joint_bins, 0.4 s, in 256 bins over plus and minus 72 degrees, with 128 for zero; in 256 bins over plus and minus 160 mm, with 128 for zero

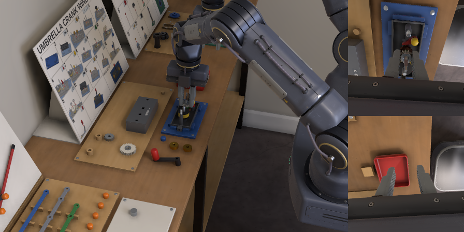R joints 19 32 5 89 -27 57 -91, 493 -353 110, 0 0 -100, -100 -3 0, 38. L joints -29 68 10 69 -31 60 -35, 500 -111 50, 0 0 -100, -100 -4 0, 19. Torso joints 464. Base. Camera 147 1218 1010, 23 -77 -59, -96 -29 1

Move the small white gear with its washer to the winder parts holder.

128 128 128 128 128 128 128 87 128 127 128 128 128 129 128 23 128 128 128 128
